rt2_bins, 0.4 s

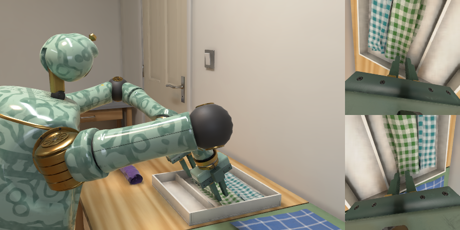R 587 -124 51, 42 6 -91, 91 1 42, 15. L 594 85 52, 42 -7 -91, -91 -1 -42, 16. Base. Camera 38 -1005 521, 40 89 -21, 91 -41 -1

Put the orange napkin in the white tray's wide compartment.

0 113 127 150 126 152 127 219 113 128 150 128 152 128 217 128 128 128
